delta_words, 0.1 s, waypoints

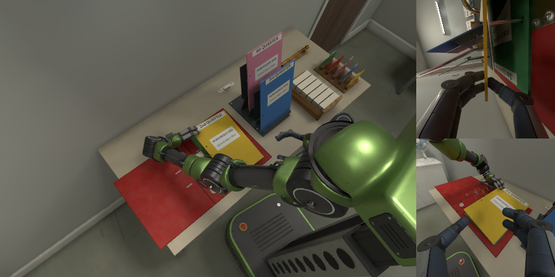R 336 942 465, -90 43 9, 3 -14 99, 59, tips 0 -39 145, 12 37 147, -12 37 146. L 1 1075 600, 83 13 55, -23 97 10, 0, tips 0 9 144, 12 -7 146, -12 -5 145. Base. Camera 1922, 5 88 47, 100 -5 0

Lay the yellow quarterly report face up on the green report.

R right 1 tipaway 0 open 1t500499500i500500500m500500500 L left 3 down 3 near 3 ccw 1t500476486i500526484m500527482 B500500500
